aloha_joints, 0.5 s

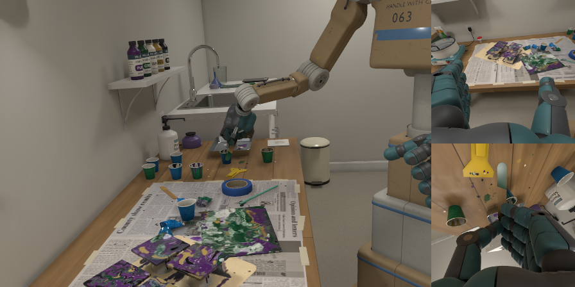R joints 8 28 80 -15 -103 49, 361 -611 912, -27 -66 -70, 62 -68 39, 0, tips 0 -12 179, 43 6 183, 14 6 183, -14 6 183, -43 6 183. L joints 10 32 89 81 -51 29, 626 267 1057, 68 -61 -41, -70 -71 -9, 156, tips 0 97 180, 43 -93 183, 14 -93 183, -14 -93 183, -43 -93 183. Torso joints 695. Camera 1302 610 1323, -54 -79 -28, -81 58 -9
[0.175, 0.554, 1.547, 1.408, -0.882, 0.510, 1.00, 0.000, 0.097, 0.180, 0.043, -0.093, 0.183, 0.014, -0.093, 0.183, -0.014, -0.093, 0.183, -0.043, -0.093, 0.183, 0.145, 0.497, 1.393, -0.260, -1.804, 0.857, 0.00, 0.000, -0.012, 0.179, 0.043, 0.006, 0.183, 0.014, 0.006, 0.183, -0.014, 0.006, 0.183, -0.043, 0.006, 0.183, 0.695]

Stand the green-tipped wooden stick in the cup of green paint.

[0.175, 0.554, 1.548, 1.409, -0.882, 0.510, 1.00, 0.000, 0.097, 0.180, 0.043, -0.093, 0.183, 0.014, -0.093, 0.183, -0.014, -0.093, 0.183, -0.043, -0.093, 0.183, 0.235, 0.555, 1.163, -0.480, -1.755, 0.339, 0.00, 0.000, 0.005, 0.171, 0.043, -0.001, 0.180, 0.014, -0.001, 0.180, -0.014, -0.001, 0.180, -0.043, -0.001, 0.180, 0.695]
